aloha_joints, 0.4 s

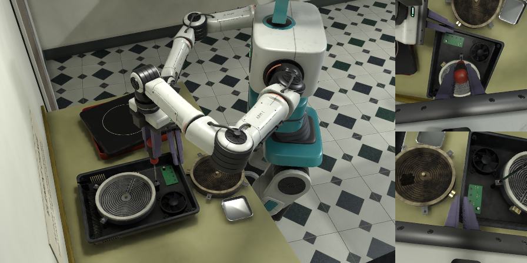R joints 84 -9 -103 71 -71 53 -44, 358 230 56, -22 45 -87, 90 45 1, 8. L joints 105 67 -94 110 -81 97 -88, 413 332 201, 0 0 -100, -76 65 0, 27. Torso joints 362. Base. Camera 183 1137 1035, 9 -73 -68, -99 -12 0
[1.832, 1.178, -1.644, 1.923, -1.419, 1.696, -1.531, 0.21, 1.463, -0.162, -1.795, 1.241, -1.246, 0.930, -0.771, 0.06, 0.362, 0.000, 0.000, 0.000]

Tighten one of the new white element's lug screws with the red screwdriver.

[1.819, 1.186, -1.642, 1.926, -1.422, 1.684, -2.390, 0.00, 1.461, -0.162, -1.792, 1.238, -1.241, 0.939, -0.778, 0.04, 0.362, 0.000, 0.000, 0.000]
